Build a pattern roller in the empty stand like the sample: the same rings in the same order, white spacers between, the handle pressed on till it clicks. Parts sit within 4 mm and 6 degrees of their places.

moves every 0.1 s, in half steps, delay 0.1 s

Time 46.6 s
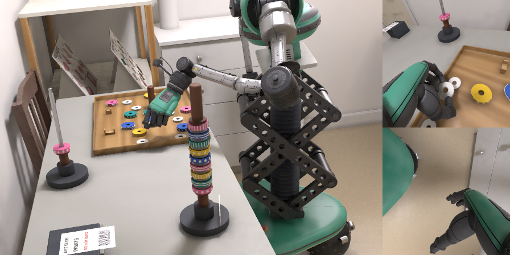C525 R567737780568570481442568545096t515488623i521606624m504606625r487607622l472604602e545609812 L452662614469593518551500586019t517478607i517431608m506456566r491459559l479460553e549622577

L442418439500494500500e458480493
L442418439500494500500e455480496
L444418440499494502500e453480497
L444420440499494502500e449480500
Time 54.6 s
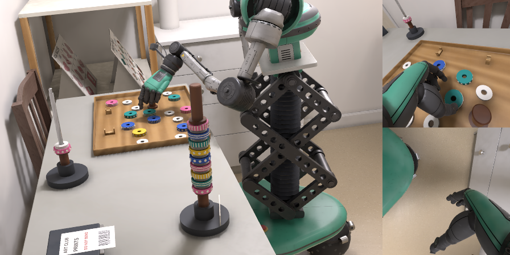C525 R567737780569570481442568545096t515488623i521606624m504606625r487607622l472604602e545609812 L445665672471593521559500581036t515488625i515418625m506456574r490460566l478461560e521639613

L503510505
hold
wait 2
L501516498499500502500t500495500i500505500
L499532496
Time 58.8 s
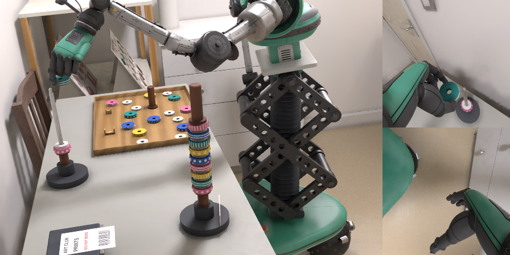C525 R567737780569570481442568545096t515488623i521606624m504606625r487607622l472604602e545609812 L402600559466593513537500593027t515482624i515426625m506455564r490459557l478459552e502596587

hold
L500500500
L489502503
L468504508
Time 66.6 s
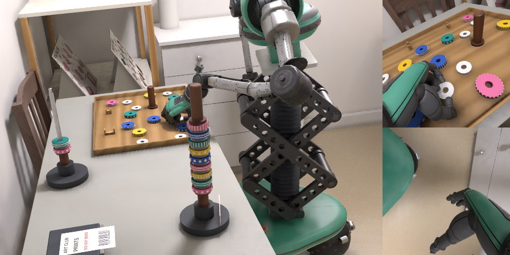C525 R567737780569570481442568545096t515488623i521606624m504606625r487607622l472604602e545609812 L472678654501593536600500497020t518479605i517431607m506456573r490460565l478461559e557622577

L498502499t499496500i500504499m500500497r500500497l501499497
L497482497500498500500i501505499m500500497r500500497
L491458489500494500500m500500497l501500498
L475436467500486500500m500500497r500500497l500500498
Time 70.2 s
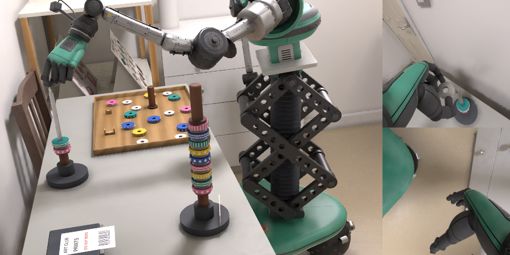C525 R567737780569570481442568545096t515488623i521606624m504606625r487607622l472604602e545609812 L396604561467594513537500593019t517477607i517431608m506456567r490458559l478459554e500594588

L474514508
L489518503
L498524499
L501530498m500500501r500501501l501500501
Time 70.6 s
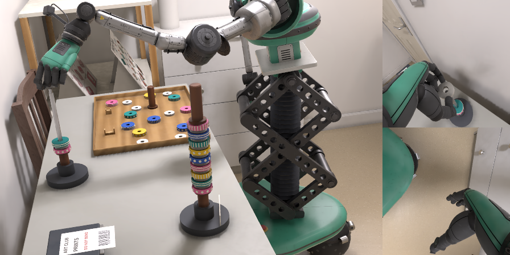C525 R567737780569570481442568545096t515488623i521606624m504606625r487607622l472604602e545609812 L392608563467594513537500593019t517477607i517431608m506456567r490458559l478459554e496592592

L501546498
L500566500
L500588500e517534493
L498600499
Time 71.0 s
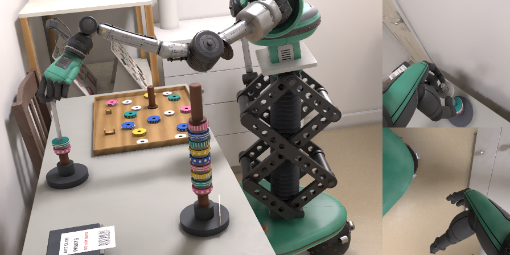C525 R567737780569570481442568545096t515488623i521606624m504606625r487607622l472604602e545609812 L392619562467594513537500593019t517477607i517431608m506456568r490459560l479460555e498597592

L498606499
L499606502
L500592500
L500568500
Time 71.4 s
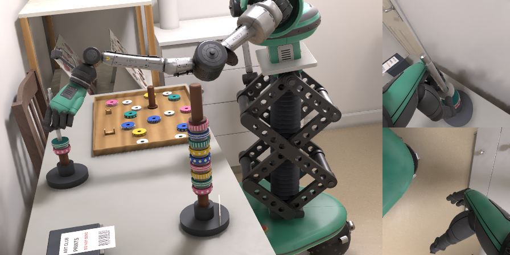C525 R567737780569570481442568545096t515488623i521606624m504606625r487607622l472604602e545609812 L392640562467594513537500593019t517477607i517431608m506456568r490459560l479460555e501604592

L500540500
L502518501
L500504500
hold
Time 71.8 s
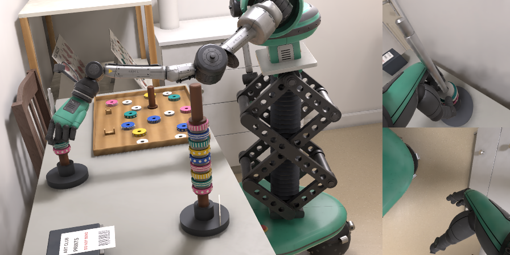C525 R567737780569570481442568545096t515488623i521606624m504606625r487607622l472604602e545609812 L392647562467594513537500593019t517477606i517431608m506456568r490459560l479460555e501607593

hold
hold
Lt500499500i500503500
Lt501502504i499498506m500500501
Lt501509513i498486515m500500502r500500501
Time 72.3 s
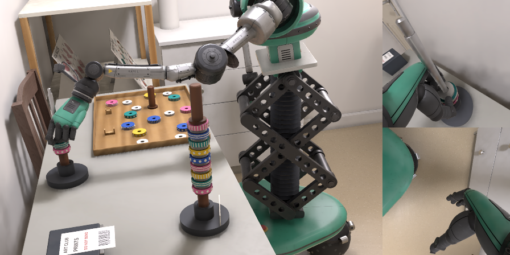C525 R567737780569570481442568545096t515488623i521606624m504606625r487607622l472604602e545609812 L392647563467594513537500593019t517477607i517431608m506456568r490459560l479460555e501607593

Lt499522517i496471516m500500504r500500502l500500501
Lt497528513i497467511m500500505r500502503l500500502
L498516499t498525505i500477503r500502504
Lr500501503l500500502
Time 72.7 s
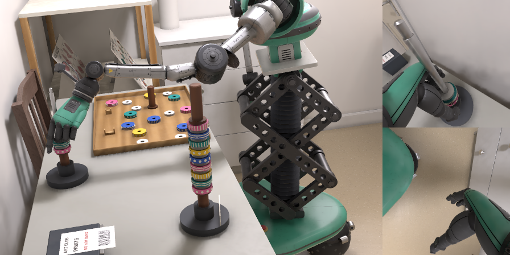C525 R567737780569570481442568545096t515488623i521606624m504606625r487607622l472604602e545609812 L392648563467594513537500593058t516501624i513401625m506456573r490460563l479460556e501607593

Lt500506499i502496499m500500501
Lt500503499r500499501l500500502
Lr500499501
Lt499501500l500501501
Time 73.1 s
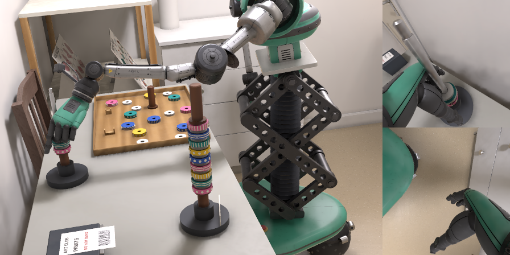C525 R567737780568570481442568545096t515488623i521606624m504606625r487607622l472604602e545609812 L392647563467594513537500593070t516511623i515397625m506456574r490460565l478460558e501607593

L508500496t499492501i499504501l501501501
L529496488t500486501i500510501
L555494480t500487501i500512500
L582492474t500490501i500509500e585518433
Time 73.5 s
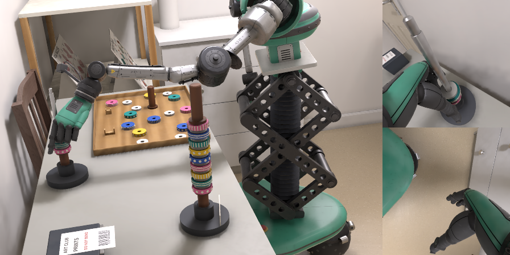C525 R567737780569570481442568545096t515488623i521606624m504606625r487607622l472604602e545609812 L395647561467594513537500593059t515504624i515404626m506456574r490460566l479461559e504608591

L592490482i500509499
L583488510500504500500t500497498i500505500
L561488545502508501500t500493499i500504500
L538490582503510499500t500501500i500502500
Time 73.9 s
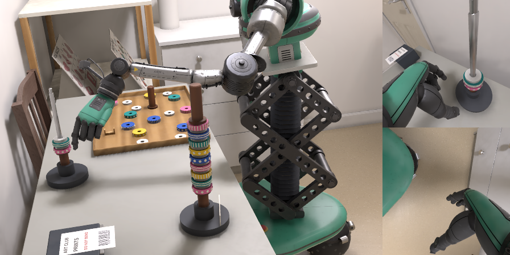C525 R567737780568570481442568545096t515488623i521606624m504606625r487607622l472604602e545609812 L412645560467593513538501593045t515495625i515414625m506456574r490460566l479461559e521611579

L520490605501510498500t500497500i500508500m500500499r500500499l500500499
L508490616501512498500t500498500i500503500m500500501r499500500l500501500
L503492619500512500500t500497500r499500500e487514515
L503492619502512501500t500497500m500500501r500500501l500500501e481514519
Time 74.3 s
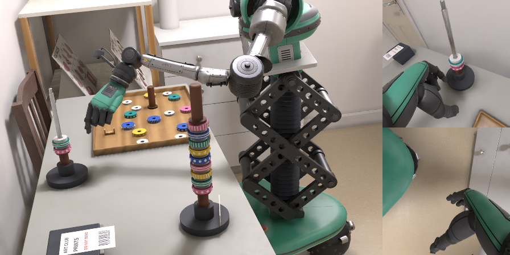C525 R567737780569570481442568545096t515488623i521606624m504606625r487607622l472604602e545609812 L416643581468593515544500590039t515492625i515419625m506456574r490460566l479461559e526613577

L503490619500510500500t500499500i500502500e475518525
L503488619501510498500t500495500i500507500m500500498r500500498l500499499e470520532
L504490617501512498500t500498500i499500500m500500499r500500499l501500500
L502490616502512501500i500498500l501500500
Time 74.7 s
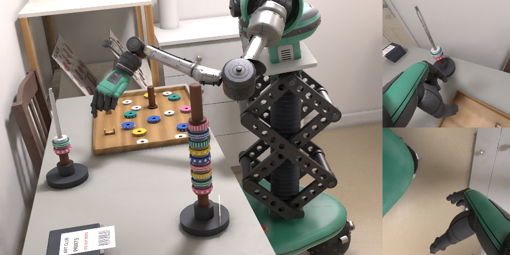C525 R567737780569570481442568545096t515488623i521606624m504606625r487607622l472604602e545609812 L417641605469594517551500586035t515489625i515422625m506456574r490460566l479461559e521617582

L504492617502510501500m500500501r500500501l500500501
L504490617500510500500
L506492618500512500500e461514548
L508494618500512500500e462512551
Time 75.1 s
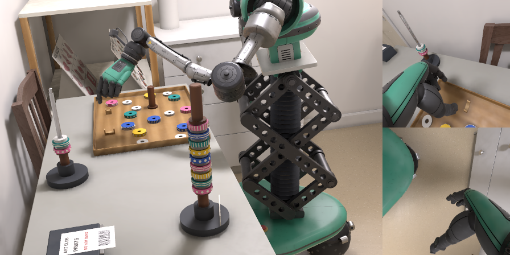C525 R567737780569570481442568545096t515488623i521606624m504606625r487607622l472604602e545609812 L418639629471593520557501582036t515488625i515419625m506456574r490460566l478461560e514621591

L508496616502510501500e463512555
L510498617502510501500e464512560
L513502616501512498500
L517504615501512498500
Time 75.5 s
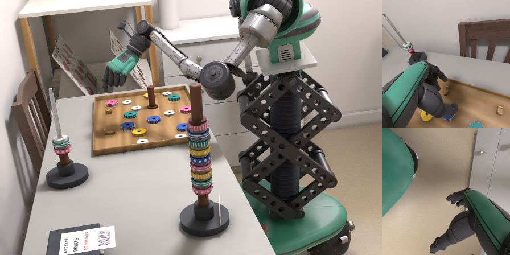C525 R567737780569570481442568545096t515488623i521606624m504606625r487607622l472604602e545609812 L420639653472593522563500578036t515488625i515419625m506456574r490460566l478461560e507623602

L520506614500510500500
L524512615500510500500
L528514614500512500500e484506562
L533520612502512501500e489506560
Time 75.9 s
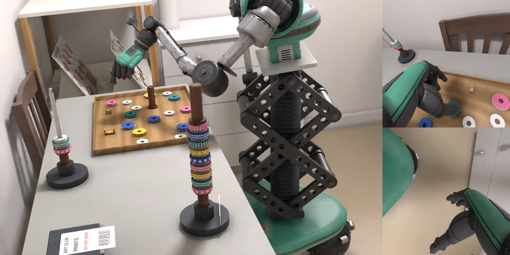C525 R567737780569570481442568545096t515488623i521606624m504606625r487607622l472604602e545609812 L424640676474593524569500573036t515488625i515419625m506456574r490460566l478461560e502626616

L539524607502510501500e495510559
L544532603500510500500e502514559
L546536599500510500500e506514559
L546544597500510500500e511514556
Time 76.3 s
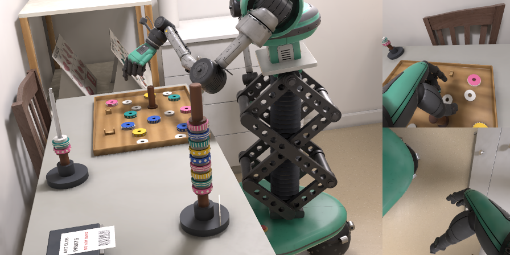C525 R567737780569570481442568545096t515488623i521606624m504606625r487607622l472604602e545609812 L433646698475593526574501567036t515488625i515419625m506456574r490460566l478461560e500628629

L544556590502508501500e514516553
L537572575502508501500e520518542
L526584555e522520530
L515576532501504498500
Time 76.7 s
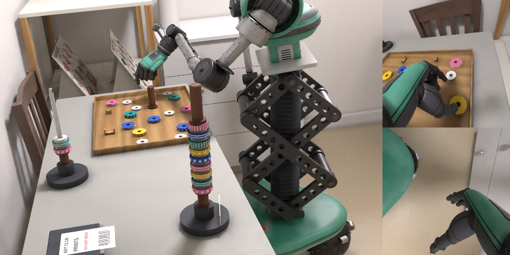C525 R567737780569570481442568545096t515488623i521606624m504606625r487607622l472604602e545609812 L441658715477593528578500563036t515488625i515419625m506456574r490460566l478461560e503631639

L506558513
L501528503
hold
hold
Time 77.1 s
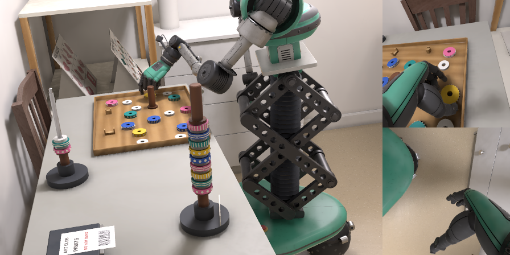C525 R567737780569570481442568545096t515488623i521606624m504606625r487607622l472604602e545609812 L442668718478593528578500562036t515488625i515419625m506456574r490460566l478461560e506633642

hold
L501516498t500499500i500501500
L501532496t500495500i500505500
L503532499
L500520500t500495500i500505500
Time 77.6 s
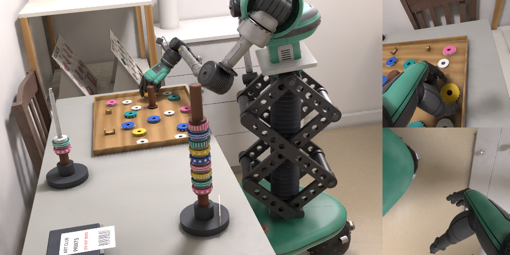C525 R567737780569570481442568545096t515488623i521606624m504606625r487607622l472604602e545609812 L442671718478593528578500562034t515487625i515420625m506456574r490460566l478461560e507634641

Lt500496500i500505500
Lt500496500i500502500
Lt500497499i500504499m500500499r500500499l501500499
L500504500t500493499i501507499m500500497r500500497l501500497
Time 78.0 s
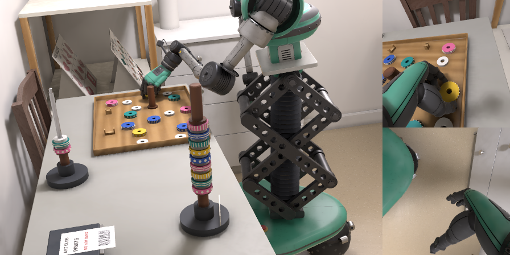C525 R567737780568570481442568545096t515488623i521606624m504606625r487607622l472604602e545609812 L443673718478593529578499562029t515484625i515424626m506456574r490460566l478461560e508635641

L499484497
L497456497m500500497r500500497
L490420492t500492499i500507499m500500497r500500497l500500498e476478496
L483398486499498502500m500500497l500500498e468470496
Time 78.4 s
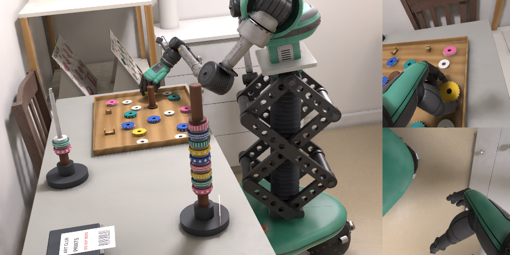C525 R567737780569570481442568545096t515488623i521606624m504606625r487607622l472604602e545609812 L442667717478593528578499562028t515483624i515425625m506456571r490460563l479461557e507634641

L469392473499496502500e464468495
L457400463498496499500m500500497r500500497l501499498e466468493
L440414451500494500500e466466487
L431428442500492500500m500500497r500499498l500499498e468464483
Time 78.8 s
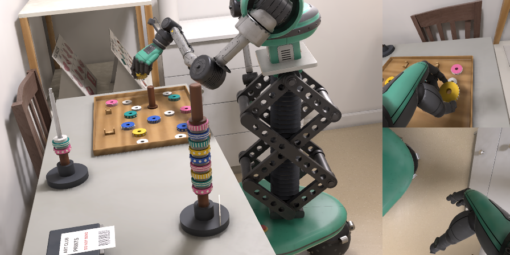C525 R567737780569570481442568545096t515488623i521606624m504606625r487607622l472604602e545609812 L435647711477593527577500564028t515483624i515425625m506456568r490460560l479460555e500628640

L423446433500490500500e471466478
L420456430500490500500
L422464422500490500500m500499499r500499499l500499499
L429468414500490500500
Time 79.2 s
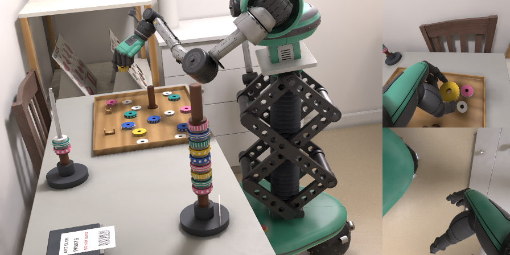C525 R567737780569570481442568545096t515488623i521606624m504606625r487607622l472604602e545609812 L419636698475593526572500569028t515483624i515425625m506456565r490459559l478459553e495621636

L440468407499490502500
L451466400499490502500r500499499
L460466397500488500500e494480448
L468464393500488500500
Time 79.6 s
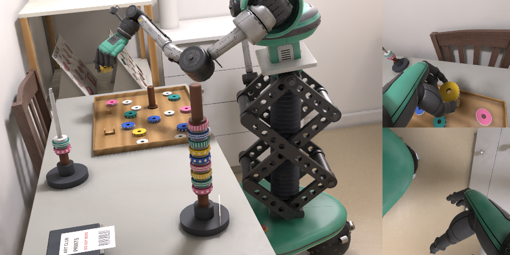C525 R567737780569570481442568545096t515488623i521606624m504606625r487607622l472604602e545609812 L407630679474593524567500574028t515483624i515425625m506455565r490458558l478458552e492617629

L477464391499488502500
L485466390499488502500
L492466390500488500500
L494466389500488500500
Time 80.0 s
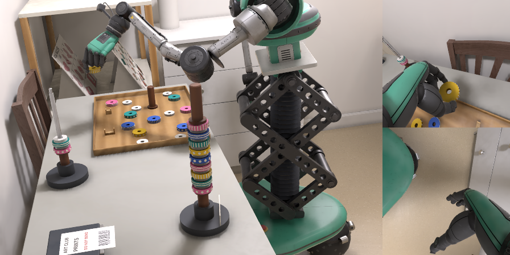C525 R567737780569570481442568545096t515488623i521606624m504606625r487607622l472604602e545609812 L402623657471593522561500579028t515483624i515425625m506455565r490458557l478458552e492614618

L499466388500490500500e515484442
L503468387500490500500e517482442
L505468388500488500500e518482445
L507468389500488500500
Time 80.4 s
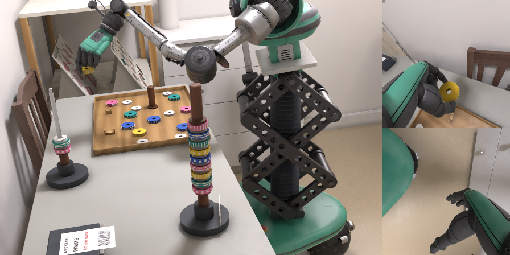C525 R567737780569570481442568545096t515488623i521606624m504606625r487607622l472604602e545609812 L402616634470593520555500584028t515483624i515425625m506455565r490458557l478458552e495611607

L507468389498488499500
L505466388498490499500
L505466388500490500500
L507466389500488500500
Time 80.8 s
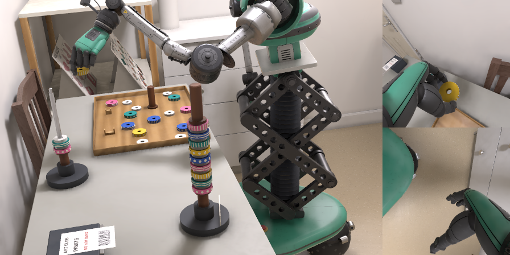C525 R567737780569570481442568545096t515488623i521606624m504606625r487607622l472604602e545609812 L403610611469593517548500588028t515483624i515425625m506455565r490458557l478458552e499608597

L507468389500488500500
L507468389500488500500e516472463
L505468388499490502500
L501472387499490502500
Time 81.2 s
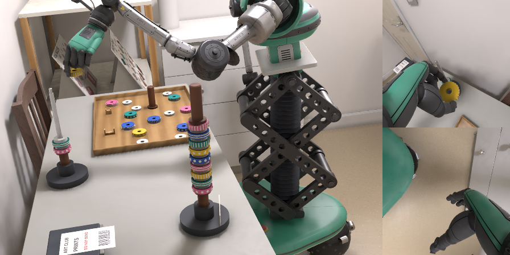C525 R567737780569570481442568545096t515488623i521606624m504606625r487607622l472604602e545609812 L404603588467593515541500591028t515483624i515425625m506455565r490458557l478458552e502603590

L495478387500492500500
L491488392498494499500
L487494412
L487500437
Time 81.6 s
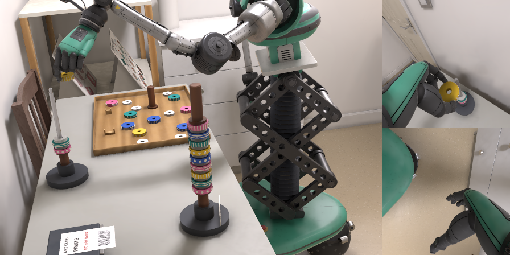C525 R567737780569570481442568545096t515488623i521606624m504606625r487607622l472604602e545609812 L403600566467593513537500593028t515483624i515425625m506455565r490458557l478458552e503597586

L492502468
L497500489
hold
hold
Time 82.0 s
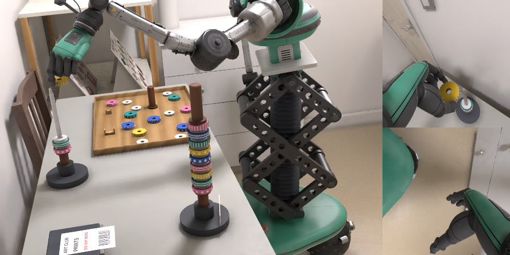C525 R567737780569570481442568545096t515488623i521606624m504606625r487607622l472604602e545609812 L401600559467593513537500593028t515483624i515425625m506455565r490458557l478458552e502595586

hold
L479502508
L460504514t499493499
L456508519
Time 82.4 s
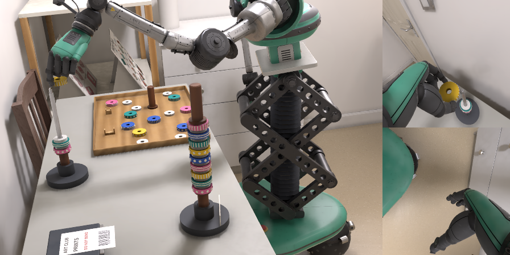C525 R567737780568570481442568545096t515488623i521606624m504606625r487607622l472604602e545609812 L399600560467593513537501593028t515483624i515425625m506455565r490458557l478458552e501594587

L466510514
L481516506
L493520502
L500528500
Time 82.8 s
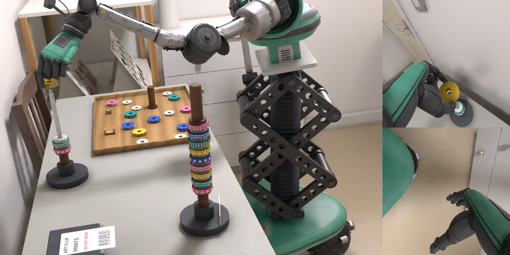C525 R567737780569570481442568545096t515488623i521606624m504606625r487607622l472604602e545609812 L393603562467593513537501593028t513483624i515425625m506455565r490458557l478458552e496592592

L500536500
L500556500502500501500
L500572500
L500588500e520536492
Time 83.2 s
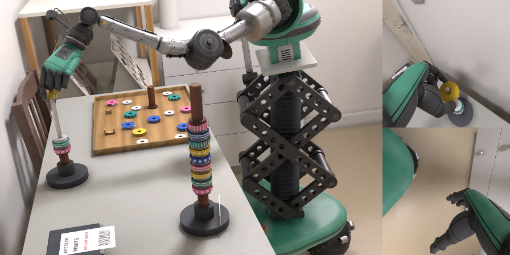C525 R567737780569570481442568545096t515488623i521606624m504606625r487607622l472604602e545609812 L393612563466593513537500593028t513483624i515425625m506455565r490458557l478458552e498596592

L500598500t502493499
L500602500
L500596500
L500576500
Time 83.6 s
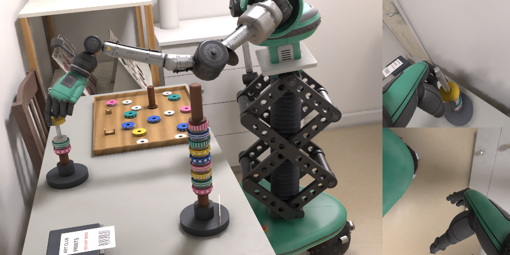C525 R567737780569570481442568545096t515488623i521606624m504606625r487607622l472604602e545609812 L393632562466593513537500593028t514483624i515425625m506455565r490458557l478458552e501603591

L500552500
L500526500
hold
hold
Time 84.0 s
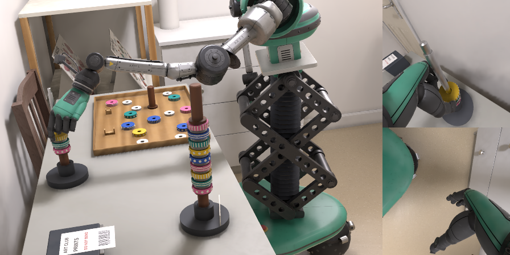C525 R567737780569570481442568545096t515488623i521606624m504606625r487607622l472604602e545609812 L393641562466593513537500593028t515483624i515425625m506455565r490458557l478458552e503607592

hold
Lt500493500
Lt500498501i501500501m500500501
Lt500508502i500489502m500501503r500500502l501501500
L500502500t500521501i500475500m500500506r500502503l500500501
Lt501526498i500473497m500500506r500502506l501503503
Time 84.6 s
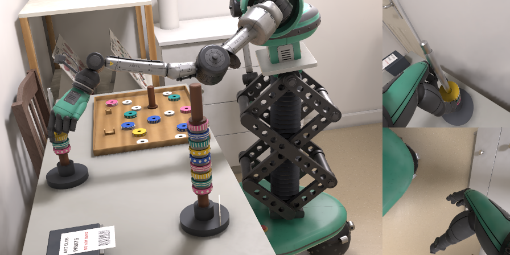C525 R567737780569570481442568545096t515488623i521606624m504606625r487607622l472604602e545609812 L393641562466593513537500593035t514487626i515419627m506456566r490458558l479459552e503607592

Lt501521497m500500506r500501504l501503504
Lm500501504r500500503l500502505
Lm500501503r500500502l500500504
Li500499500r500500502
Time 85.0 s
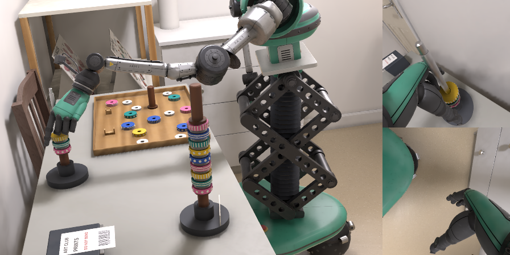C525 R567737780569570481442568545096t515488623i521606624m504606625r487607622l472604602e545609812 L393641563466593513537500593070t515511623i515395624m506456573r490460563l479462557e503608592

Lr500500502
Lr500500502l500500501
L511498497t500496501i500512502
L533496488t500490501i500517499
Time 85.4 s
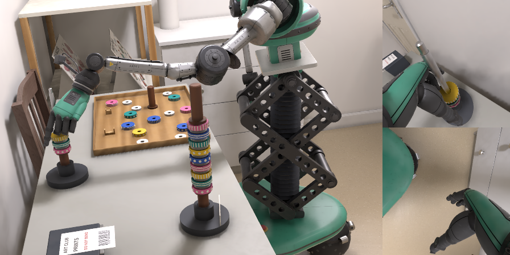C525 R567737780569570481442568545096t515488623i521606624m504606625r487607622l472604602e545609812 L393641563466593513537500593071t515512623i515395624m506457574r490460566l479461559e503608592

L562494478t500489501i500516496
L586492473t500488500i500512489
L590494487500502500500t500490495i501511484e592508437
L579498515500504500500t499488488i500504492
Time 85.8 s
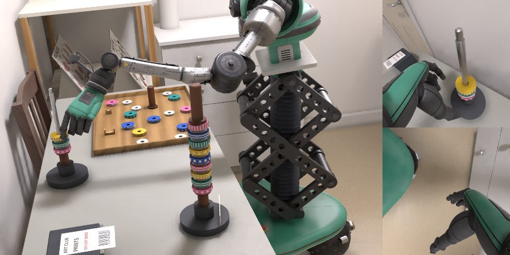C525 R567737780569570481442568545096t515488623i521606624m504606625r487607622l472604602e545609812 L406640558466593513536500593047t515498624i515416617m506457574r490460566l479461560e513611584

L557506552501506498500t500488483i500503493
L533516586501508498500t501492493i500502498
L513520607501508498500t500498503i501507496m500500497r500500497l500499498
L504522617501508498500t500500499i500501499m500499500r499500500l501500500
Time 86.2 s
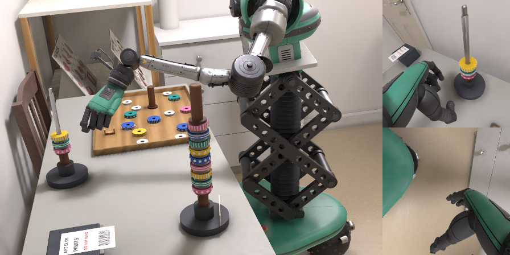C525 R567737780569570481442568545096t515488623i521606624m504606625r487607622l472604602e545609812 L416642570467593514540501592031t516485611i516422608m506457574r490460566l479461560e526613577

L502522616501508498500t499499496i500500499m500499500
L502522616500508500500t500496494i500501500m500500499r500500499l500500499e485526527
L502522616500508500500t500499496i500498500m500500501r500500501l500500501e482524530
L502520616500508500500e478526535
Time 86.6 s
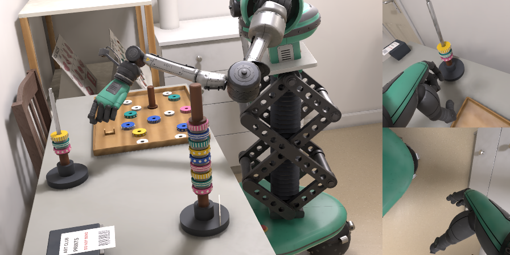C525 R567737780569570481442568545096t515488623i521606624m504606625r487607622l472604602e545609812 L417646594468593515545501589028t516483609i516424607m506456573r490460565l479461559e525618582

L502520616503508499500l500500501e476528541
L502522616503508499500e475528544
L503522614500508500500e474528548
L503522614500508500500e473526552
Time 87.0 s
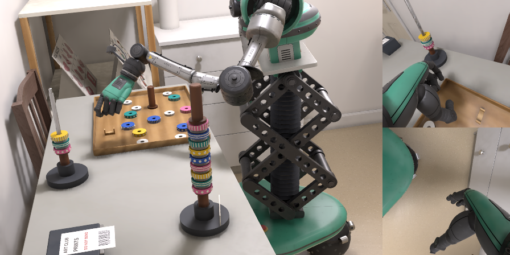C525 R567737780569570481442568545096t515488623i521606624m504606625r487607622l472604602e545609812 L418651617469593518550500587030t516484607i516422607m506456575r490460566l478461560e520624590

L502522616500508500500e472524554
L502520616500508500500
L503522614501508498500
L503520614501508498500
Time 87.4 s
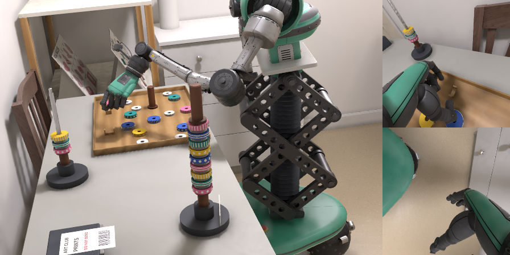C525 R567737780569570481442568545096t515488623i521606624m504606625r487607622l472604602e545609812 L418655641470594519554501584030t516484607i516422607m506456575r490460566l478461560e514629601

L502520616502508501500
L503522614500508500500e474508567
L501522614500508500500e474504567
L501520614500508500500e476500572
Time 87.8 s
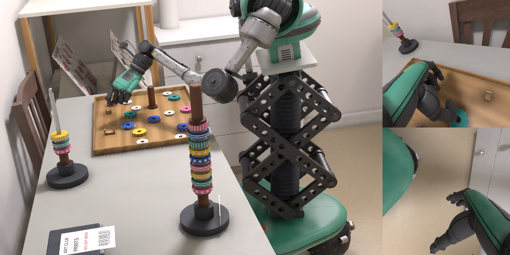C525 R567737780569570481442568545096t515488623i521606624m504606625r487607622l472604602e545609812 L419659664471594520559500581030t516484607i516422607m506456575r490460566l478461560e509632615

L502520616502508501500e479500577
L504520617502508501500e483496579
L503526614500508500500e484494581
L502532610500508500500e489490580
